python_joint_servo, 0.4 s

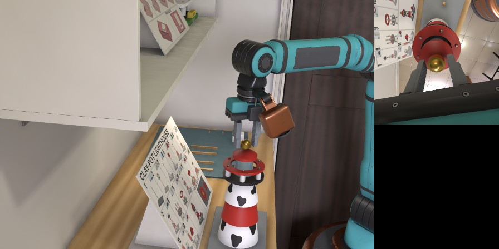R joints -67 8 79 0 93 -73, 320 621 1072, 0 1 -100, -64 -77 -1, 38. Camera -151 1630 1557, 51 -78 -37, -83 -56 3
arm.servo_j([-1.177, 0.133, 1.382, -0.003, 1.617, -1.272])
arm.gripper.move(0.038)

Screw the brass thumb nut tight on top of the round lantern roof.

arm.servo_j([-1.175, 0.134, 1.381, 0.003, 1.621, -2.334])
